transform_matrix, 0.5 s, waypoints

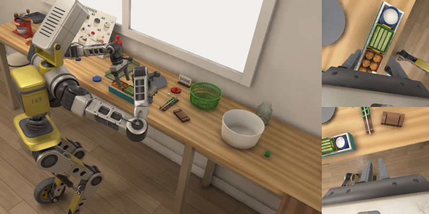R 436 -229 154, 35 11 -93, 29 -96 0, 18. L 464 66 91, 16 -31 -94, -88 -47 1, 78. Base. Camera -325 -1254 1081, 51 62 -60, 81 -59 8
right matrix: 0.892 0.290 0.347 0.436 0.270 -0.957 0.106 -0.229 0.363 0.000 -0.932 0.154; gripper: 0.018
left matrix: 0.444 -0.882 0.157 0.464 -0.827 -0.471 -0.309 0.066 0.346 0.007 -0.938 0.091; gripper: 0.078
base: 0.000 0.000 0.000

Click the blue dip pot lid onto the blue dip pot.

right matrix: 0.892 0.289 0.348 0.436 0.270 -0.957 0.104 -0.229 0.363 0.001 -0.932 0.154
left matrix: 0.663 -0.714 0.224 0.406 -0.674 -0.700 -0.237 0.250 0.326 0.007 -0.945 0.088; gripper: 0.084
